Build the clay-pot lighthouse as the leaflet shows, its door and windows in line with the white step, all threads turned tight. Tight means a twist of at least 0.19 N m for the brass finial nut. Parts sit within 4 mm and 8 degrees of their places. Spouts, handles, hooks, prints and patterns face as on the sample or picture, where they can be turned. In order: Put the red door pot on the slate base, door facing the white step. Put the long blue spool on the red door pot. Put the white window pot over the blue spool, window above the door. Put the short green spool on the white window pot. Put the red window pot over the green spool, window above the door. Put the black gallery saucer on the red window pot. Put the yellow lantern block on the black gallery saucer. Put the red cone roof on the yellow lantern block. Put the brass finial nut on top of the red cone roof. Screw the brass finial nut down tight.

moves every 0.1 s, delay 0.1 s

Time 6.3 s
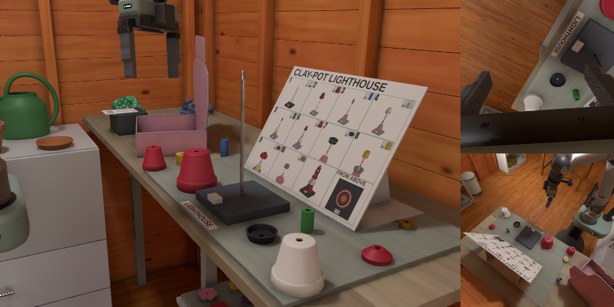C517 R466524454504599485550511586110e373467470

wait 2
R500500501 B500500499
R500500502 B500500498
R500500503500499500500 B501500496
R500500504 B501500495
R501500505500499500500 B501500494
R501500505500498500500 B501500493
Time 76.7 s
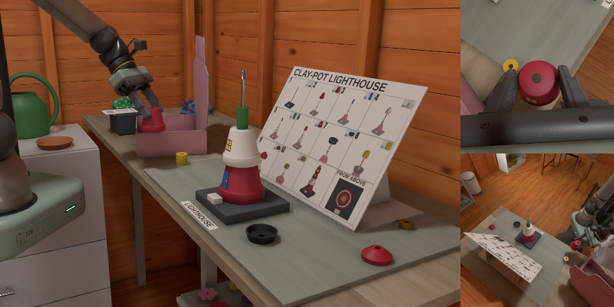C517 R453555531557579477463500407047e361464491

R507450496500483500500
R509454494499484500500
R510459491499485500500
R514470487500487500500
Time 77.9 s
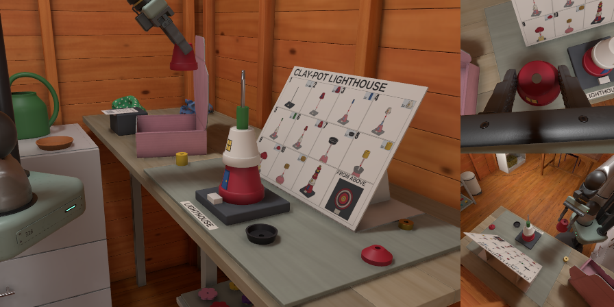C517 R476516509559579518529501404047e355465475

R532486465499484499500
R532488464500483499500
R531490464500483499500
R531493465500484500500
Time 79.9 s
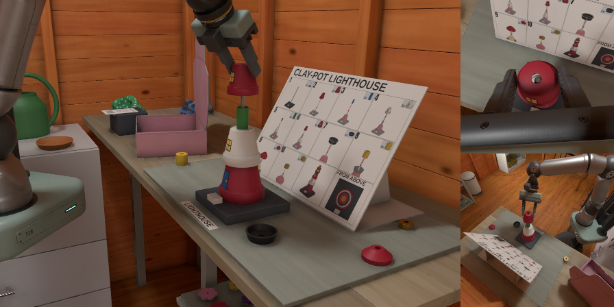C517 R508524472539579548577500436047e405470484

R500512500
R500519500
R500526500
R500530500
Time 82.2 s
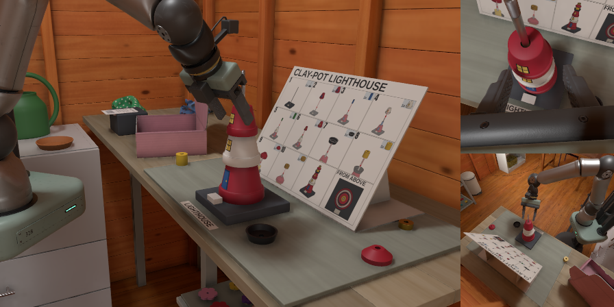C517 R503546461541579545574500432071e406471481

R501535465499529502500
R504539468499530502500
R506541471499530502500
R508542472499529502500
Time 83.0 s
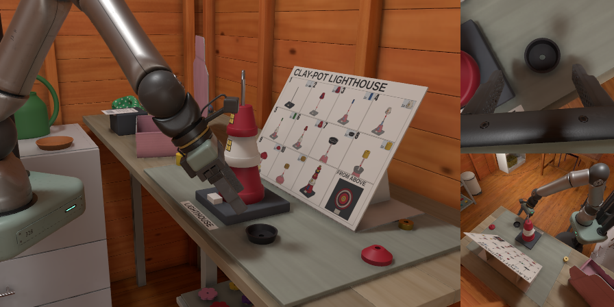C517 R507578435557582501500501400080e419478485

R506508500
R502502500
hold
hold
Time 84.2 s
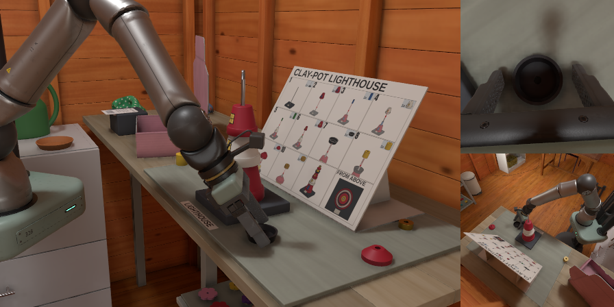C517 R517592434557582497495500400080e432487484

hold
R500500500500499500460
R500500500500500500460
R500500500500500500460
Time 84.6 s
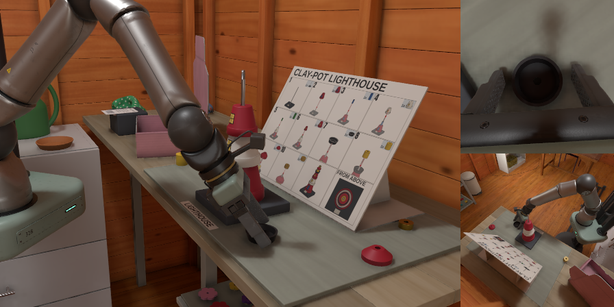C517 R517592433557582497496500400063e432487483

R500500501500500500490
R500500500500500500490
R500500500500500500490
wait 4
R500492500
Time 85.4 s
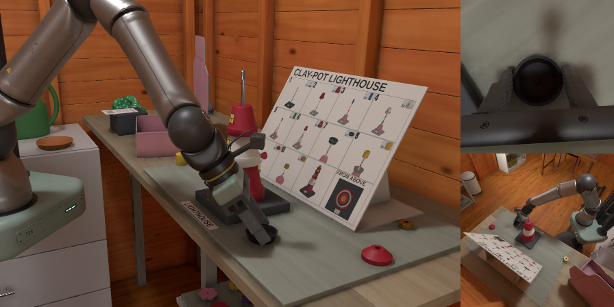C517 R517592433557582497495500400057e432487483

R500482500
R498469503
R496458504e479484513
R493450507e474482515
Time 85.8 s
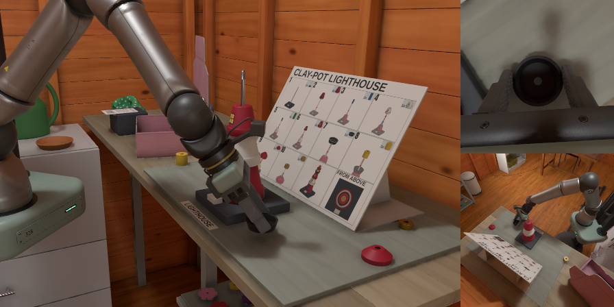C517 R517584434557582497495500400057e428484485

R491448510500501500500e470481513
R490449511e469482511
R491449513e469485510
R493450515
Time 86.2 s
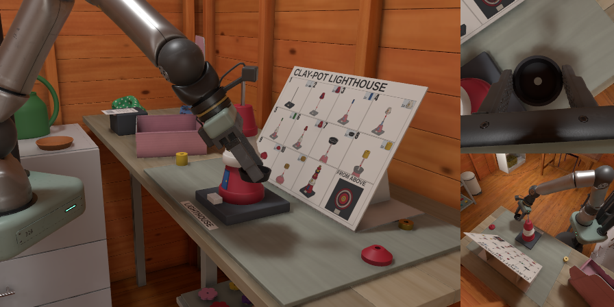C517 R513561438557582497495500400057e415476491

R494450517
R496451520500501500500
R498451522
R499452524e482494506
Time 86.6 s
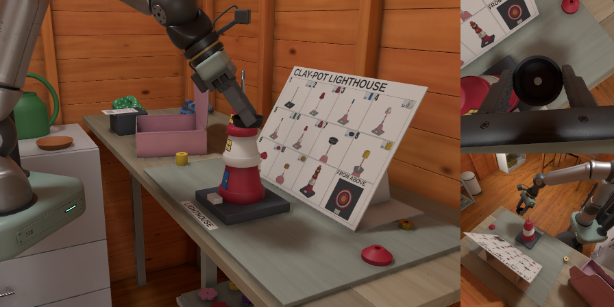C517 R511541444557582496494500400057e402470494

R500455526
R499459531500501500500
R498466533
R498482533
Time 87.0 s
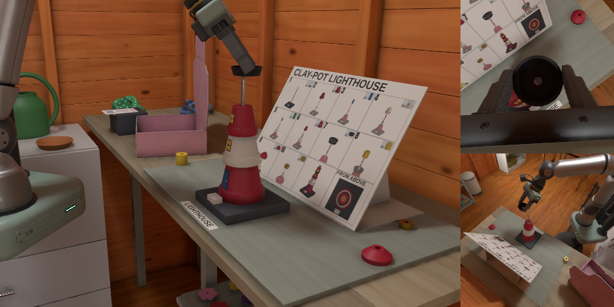C517 R510518458557582495493499400057e393468496

R498499529
R498509519
R499512509e499501505
R500509503e501501505
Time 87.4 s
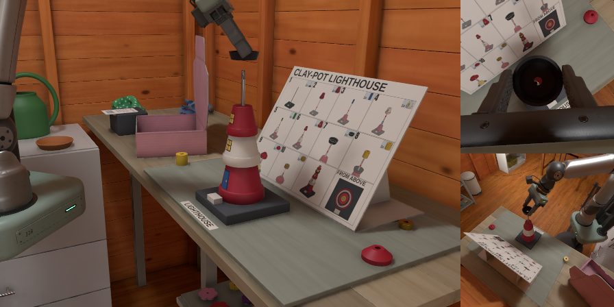C517 R509515470557582495492499400057e388467497

Re501500501
hold
hold
R500503500
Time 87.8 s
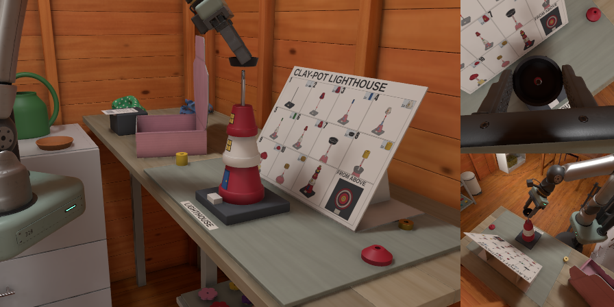C517 R509517470557582495493500400057e388467498

R500507499
R500510500
R500512500
R500516500
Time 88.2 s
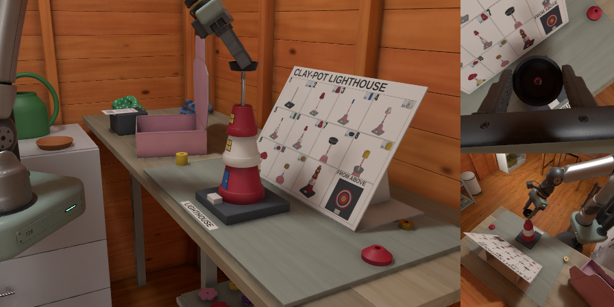C517 R509520470557582495493500400057e389467498

R500522500
R500528500
R500531500
R499524500
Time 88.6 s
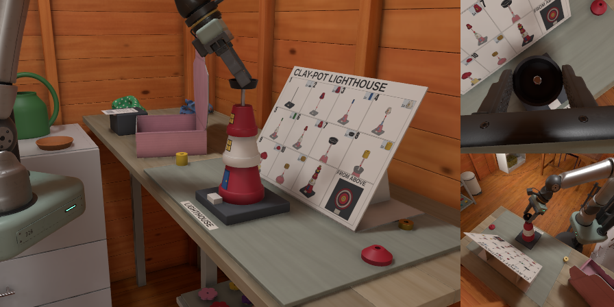C517 R509530470557582495493500400057e390467498

R499514500
R500506500
hold
hold
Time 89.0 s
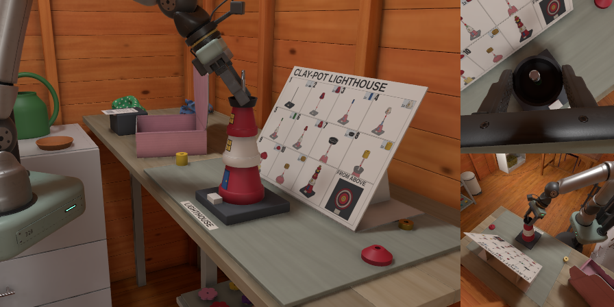C517 R509537470557582495493500400057e391468499

R500501500500500500514
hold
hold
R500499500
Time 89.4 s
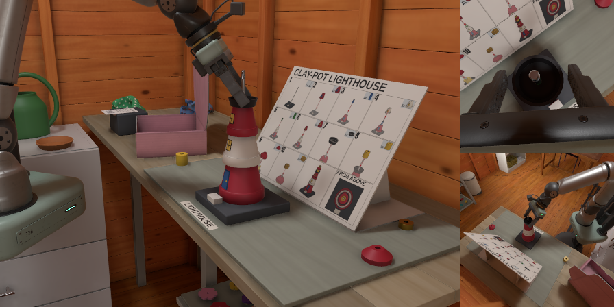C517 R509538470557582495493500400071e391468499

hold
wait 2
R497494500
R494486501
R489477502e483495492
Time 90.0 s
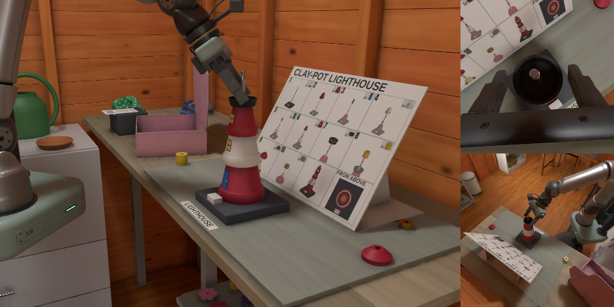C517 R508535470557582495492500400071e390467498

R485473504e476494483
R484482508500499501500
R487495511e487499505
R488499515e491503530
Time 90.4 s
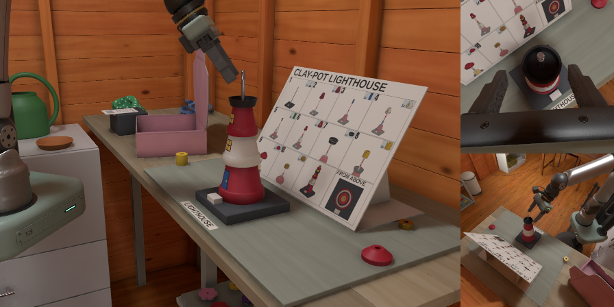C517 R502527473557582496493500400071e381465491

R485505525500497500500e487504532
R481516531501496500483e484504527
R479525536500495501500e482503522
R478529537500495501500e481501510
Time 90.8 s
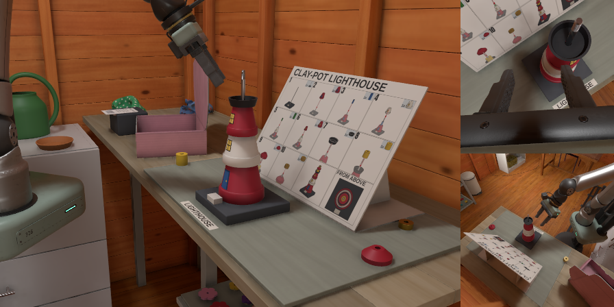C517 R496530483557582498497500400054e376466504

R477531533500495501500e481500501
R475532531500494501500e482500498
R473532529500494501500e483500497
R472532528501495501500e484500499
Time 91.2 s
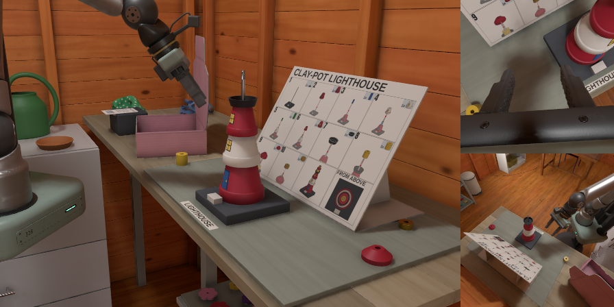C517 R484545500556583503506500400054e367467506

R473531530501495501500e486501499
R474529533500494501500e488501499
R474526536500494501500e490500499
R475524538500495501500e493500497
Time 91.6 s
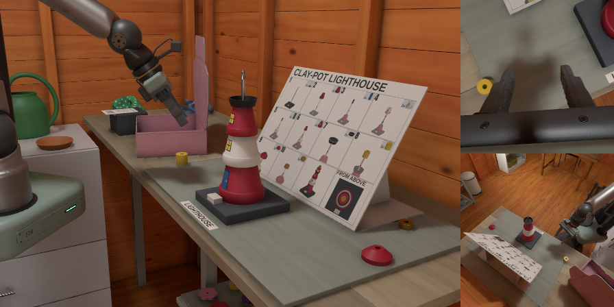C517 R472559514554584508515500401054e361467506

R477524539500495501500e499500497
R479525539500494501500e504499500
R485527535500495501500e513499503
R492528529501497501500e521500507
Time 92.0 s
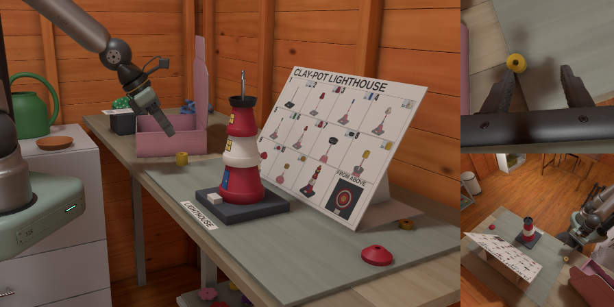C517 R463569529553584512522500402054e360467506

R499523520e522501508
R503517511
R503510505
hold
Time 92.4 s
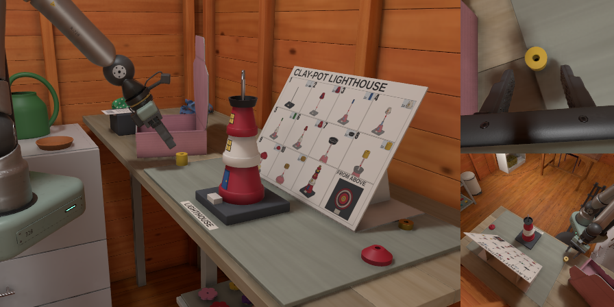C517 R462580538552584514524501403054e368468510

hold
hold
R504505501
R509511502499499500500
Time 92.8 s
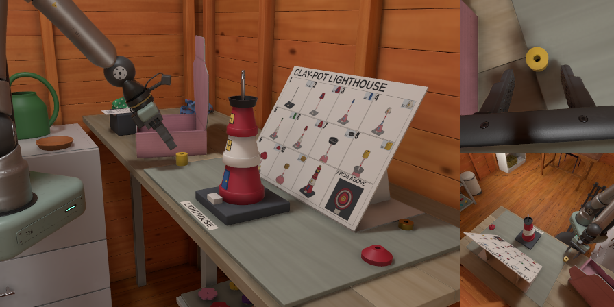C517 R462580539552584514524501403054e369468510

R515516503
R516518505
R513516503
R508510502500500501500
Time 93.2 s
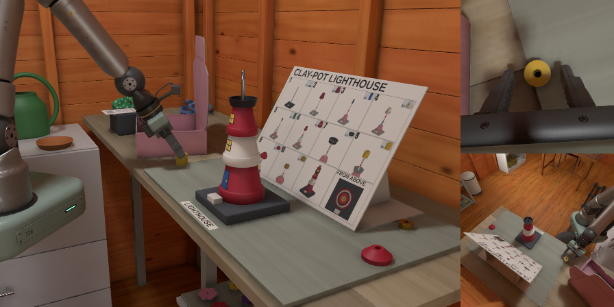C517 R468586540552585513525500403054e379469514

R504505501
R501502501500500500500
hold
R500500500500500500460
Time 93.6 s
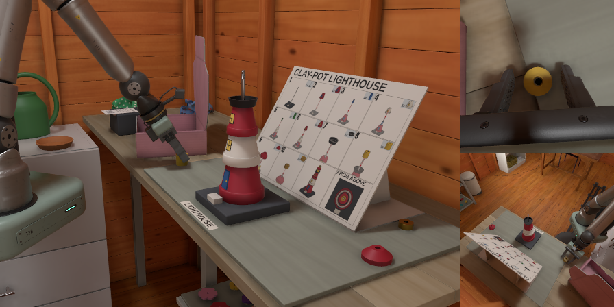C517 R470589541551585513525500403054e384471515

R500500500500500500460
R500500500500500500461
hold
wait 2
R500493499
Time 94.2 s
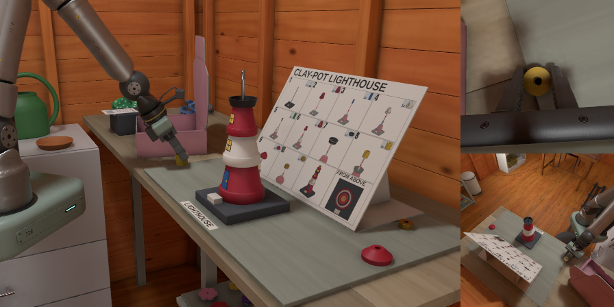C517 R470589541551585513525500403030e384471515

R501487498
R506481492
R514477485500501500500e491496491
R520473477500502500500
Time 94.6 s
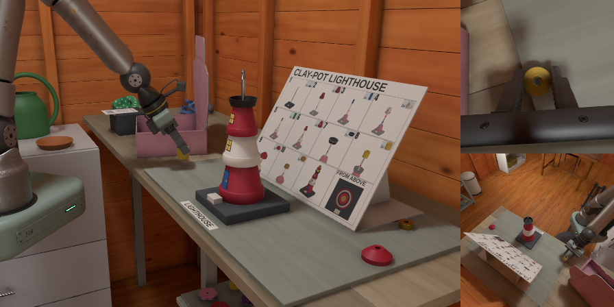C517 R472583538551585513525500403030e381469513

R524470472499502500500
R527469468500503500500
R528470468500504500500
R528471468500504499500
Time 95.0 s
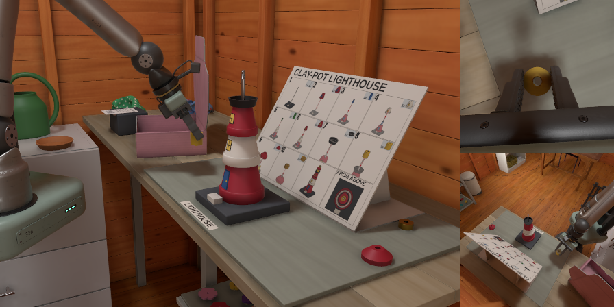C517 R481571527551585512522500402030e380467506

R527472468500504499500
R527471468500503500500
R527470469499503500500
R526469469499504500500
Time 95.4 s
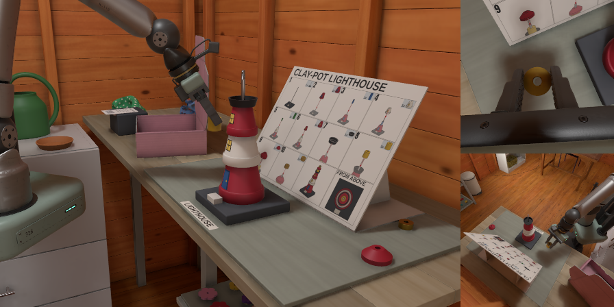C517 R493558513552585509516501401030e383467502

R525468470500504500500
R524466471500504500500e512503504
R522464473500503499500e512503505
R518461476500503499500
